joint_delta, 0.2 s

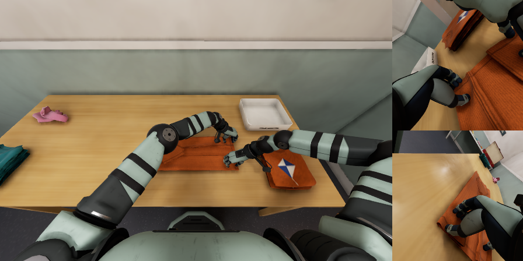R joints 106 57 47 114 28 -18 -124, 391 -182 16, 2 0 -100, -1 100 0, 30, tips 12 18 105, 18 60 106, 3 60 105, -11 61 102. L joints 89 -19 51 39 18 -33 -86, 533 -186 15, 0 -1 -100, -10 100 -1, 30, tips 13 -18 104, 18 -61 105, 4 -61 105, -10 -61 102. Torso joints 708. Base. Head 0 52. Camera 128 -2 634, 61 0 -79, 0 -100 0

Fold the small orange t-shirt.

R497501498497498497498489t500507500i500494500m500495500r500495500 L493495495488501494500492t500496500i500505500m499504500r500504500 B500500500
